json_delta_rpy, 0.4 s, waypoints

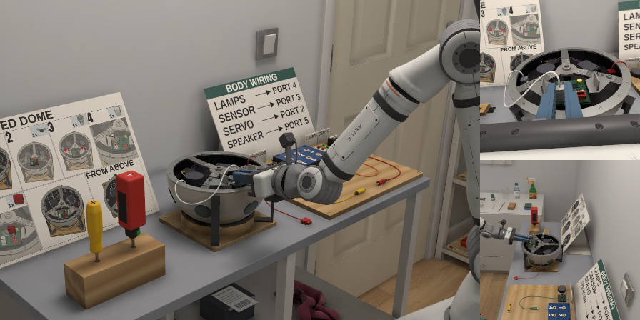R 519 292 155, 95 19 -24, 20 -98 -1, 11. Base. Camera -700 1090 795, 77 -50 -38, -53 -84 3

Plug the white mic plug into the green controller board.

{"arm": {"position": {"x": 0.2, "y": 1.1, "z": -3.9}, "rotation": {"roll": -0.6, "pitch": 1.9, "yaw": 0.1}, "grip": 0.00}}
